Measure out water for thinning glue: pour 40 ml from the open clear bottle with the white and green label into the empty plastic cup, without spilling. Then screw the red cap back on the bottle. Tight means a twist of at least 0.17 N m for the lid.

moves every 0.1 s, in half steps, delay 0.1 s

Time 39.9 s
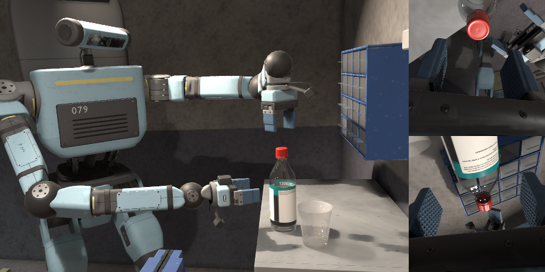C510 R535586514599500516484500599094e390579495 L555543517500600500418500443065e558517615

hold
hold
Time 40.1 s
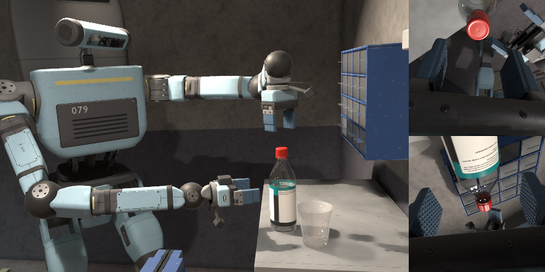C510 R535586514599500516484500599094e390579495 L555543517500600500418500443065e558517615

hold
hold
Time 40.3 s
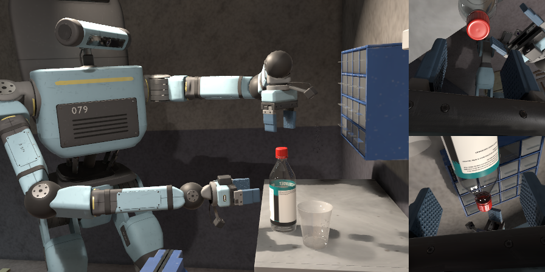C510 R535586514599500516484500599094e390579495 L555543517500600500418500443065e558517615

hold
hold
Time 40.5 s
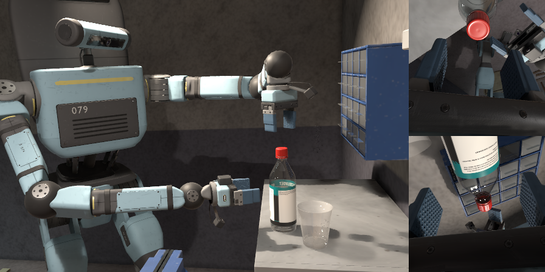C510 R535586514599500516484500599094e390579495 L555543517500600500418500443065e558517615

hold
hold
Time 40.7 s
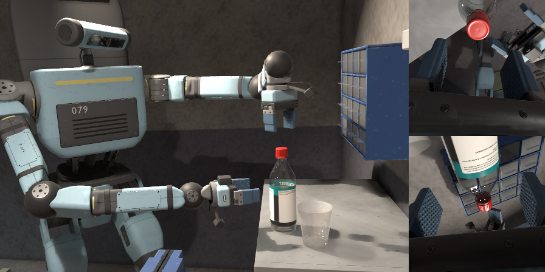C510 R535586514599500516484500599094e390579495 L555543517500600500418500443065e558517615

done
